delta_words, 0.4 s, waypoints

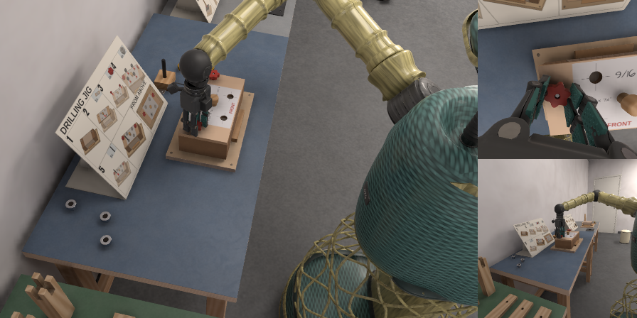R -61 984 887, -1 100 0, 57 1 82, 38. Base. Camera 1115, 6 79 61, 100 -7 0

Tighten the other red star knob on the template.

R right 0 cw 40 close 9
